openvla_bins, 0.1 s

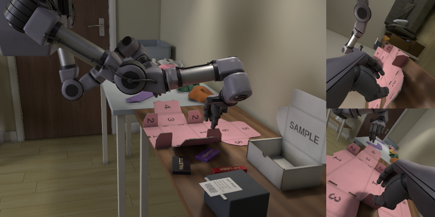R 169 47 1186, -8 84 53, -22 -54 81, 30, tips 15 24 125, 22 69 125, 5 69 125, -11 40 66, -27 37 60. L -29 -64 1405, 44 89 14, -14 -9 99, 30, tips 15 -24 124, 22 -69 126, 5 -69 126, -11 -40 66, -27 -38 59. Base. Camera 508, 3 -95 -32

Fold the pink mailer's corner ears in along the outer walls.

128 128 128 128 128 128 79 128 128 128 128 128 128 128 128 128 128 128 128 128 128 128 128 128 128 128 128 128 81 128 128 128 128 128 128 128 128 128 128 128 128 128 128 128 128 128 128
